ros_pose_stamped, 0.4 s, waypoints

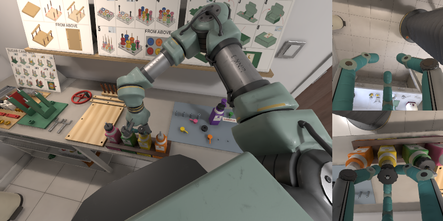R 408 -59 205, 0 1 -100, 93 36 0, 33, tips 0 -24 146, 20 12 146, -22 12 145. L 269 426 584, 0 0 -100, 5 -100 0, 40, tips 0 28 146, 24 -14 146, -24 -14 146. Head -25 50. Camera 94 -31 693, 58 -28 -77, -43 -90 0
right_pose: {position: {x: 0.4082, y: -0.0586, z: 0.2047}, orientation: {x: -0.567, y: -0.823, z: -0.003, w: 0.001}}
right_gripper: {position: 0.0325}
right_thumb: {thumb_x: 0.0000, thumb_y: -0.0239, thumb_z: 0.1456}
right_index: {index_x: 0.0204, index_y: 0.0121, index_z: 0.1457}
right_middle: {middle_x: -0.0218, middle_y: 0.0124, middle_z: 0.1455}
left_pose: {position: {x: 0.2689, y: 0.4256, z: 0.5840}, orientation: {x: -1.000, y: -0.024, z: 0.001, w: 0.001}}
left_gripper: {position: 0.0397}
left_thumb: {thumb_x: 0.0000, thumb_y: 0.0280, thumb_z: 0.1464}
left_index: {index_x: 0.0239, index_y: -0.0140, index_z: 0.1462}
left_middle: {middle_x: -0.0241, middle_y: -0.0139, middle_z: 0.1462}
head: {pan: -0.443, tilt: 0.873}

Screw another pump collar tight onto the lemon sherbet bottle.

right_pose: {position: {x: 0.4082, y: -0.0580, z: 0.1935}, orientation: {x: -0.567, y: -0.824, z: -0.004, w: 0.001}}
right_gripper: {position: 0.0176}
right_thumb: {thumb_x: 0.0000, thumb_y: -0.0030, thumb_z: 0.1353}
right_index: {index_x: -0.0055, index_y: -0.0032, index_z: 0.1297}
right_middle: {middle_x: 0.0058, middle_y: -0.0018, middle_z: 0.1287}
left_pose: {position: {x: 0.2689, y: 0.4257, z: 0.5839}, orientation: {x: -1.000, y: -0.024, z: 0.001, w: 0.001}}
left_gripper: {position: 0.0399}
left_thumb: {thumb_x: 0.0000, thumb_y: 0.0282, thumb_z: 0.1464}
left_index: {index_x: 0.0243, index_y: -0.0141, index_z: 0.1463}
left_middle: {middle_x: -0.0244, middle_y: -0.0142, middle_z: 0.1463}
